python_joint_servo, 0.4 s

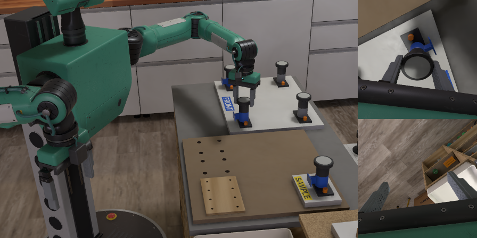R joints 7 111 8 109 115 -97 21, 424 -511 331, 0 0 -100, 0 100 0, 110. L joints 70 78 -72 118 -94 91 -54, 469 417 107, 0 0 -100, -100 6 0, 54. Torso joints 539. Base. Camera 1037 -1128 942, -42 77 -48, 89 46 -5
right.servo_j([0.122, 1.932, 0.144, 1.899, 2.002, -1.697, 0.360])
right.gripper.move(0.110)
left.servo_j([1.228, 1.361, -1.253, 2.061, -1.639, 1.583, -0.946])
left.gripper.move(0.054)
torso.move(0.539)
base.move(0.000, 0.000, 0.000)

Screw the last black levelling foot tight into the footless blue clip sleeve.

right.servo_j([0.123, 1.928, 0.140, 1.903, 1.998, -1.695, 0.362])
left.servo_j([1.229, 1.364, -1.264, 2.060, -1.641, 1.570, -1.587])
left.gripper.move(0.044)
torso.move(0.542)
